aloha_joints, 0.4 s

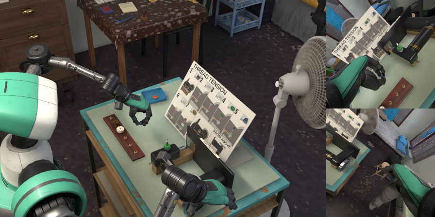R joints 14 83 37 111 86 -98 16, 407 -436 350, 0 0 -100, 100 0 0, 96, tips 15 -12 123, 21 106 124, 4 106 125, -13 107 122, -28 104 102. L joints 116 57 -103 121 72 -62 51, 495 126 178, 0 0 -100, -94 33 0, 10, tips 15 -33 124, 24 -59 125, 6 -57 125, -10 -42 57, -21 -41 52. Torso joints 235. Base. Camera -6 -906 1222, 38 66 -65, 87 -50 0
[2.020, 1.003, -1.790, 2.115, 1.250, -1.075, 0.887, 0.10, 0.015, -0.033, 0.124, 0.024, -0.059, 0.125, 0.006, -0.057, 0.125, -0.010, -0.042, 0.057, -0.021, -0.041, 0.052, 0.247, 1.442, 0.652, 1.931, 1.505, -1.718, 0.282, 1.00, 0.015, -0.012, 0.123, 0.021, 0.106, 0.124, 0.004, 0.106, 0.125, -0.013, 0.107, 0.122, -0.028, 0.104, 0.102, 0.235, 0.000, 0.000, 0.000]

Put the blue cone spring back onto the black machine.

[2.030, 0.660, -1.750, 1.882, 1.287, -1.116, 0.996, 0.00, 0.016, -0.040, 0.122, 0.023, -0.056, 0.124, 0.006, -0.054, 0.123, -0.011, -0.042, 0.057, -0.021, -0.041, 0.052, 0.244, 1.436, 0.651, 1.934, 1.501, -1.717, 0.282, 1.00, 0.015, -0.012, 0.123, 0.021, 0.106, 0.124, 0.004, 0.106, 0.125, -0.013, 0.107, 0.122, -0.028, 0.104, 0.102, 0.237, 0.000, 0.000, 0.000]
